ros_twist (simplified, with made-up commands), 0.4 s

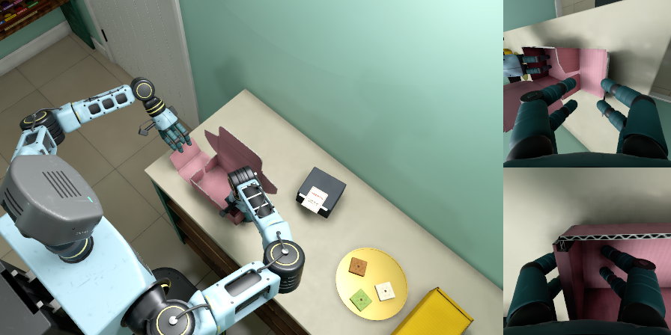R 459 -51 17, 0 -1 -100, 2 100 -1, 38, tips 18 -28 131, 19 27 131, -19 27 131, -19 -28 131. L 466 237 94, -1 -64 -77, 1 77 -64, 33, tips 19 26 129, 19 -23 130, -19 -22 130, -19 23 130. Base. Camera 104 -404 1270, 34 31 -89, 68 -74 1

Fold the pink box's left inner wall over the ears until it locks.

right_twist: {linear: {x: 0.001, y: -0.002, z: -0.001}, angular: {x: 0.00, y: 0.00, z: 0.00}}
right_gripper: {position: 0.052}
right_thumb: {thumb_x: 0.000, thumb_y: 0.000, thumb_z: 0.000}
right_index: {index_x: 0.000, index_y: 0.003, index_z: 0.000}
right_middle: {middle_x: 0.000, middle_y: 0.000, middle_z: 0.000}
right_ring: {ring_x: 0.000, ring_y: 0.000, ring_z: 0.000}
left_twist: {linear: {x: 0.000, y: 0.065, z: -0.011}, angular: {x: 0.00, y: 0.00, z: 0.00}}
left_gripper: {position: 0.044}
left_thumb: {thumb_x: 0.000, thumb_y: 0.003, thumb_z: 0.003}
left_index: {index_x: 0.000, index_y: 0.000, index_z: 0.000}
left_middle: {middle_x: 0.000, middle_y: 0.000, middle_z: 0.000}
left_ring: {ring_x: 0.000, ring_y: 0.003, ring_z: 0.001}
cmd_vel: {linear: {x: 0.000, y: 0.000}, angular: {z: -0.002}}
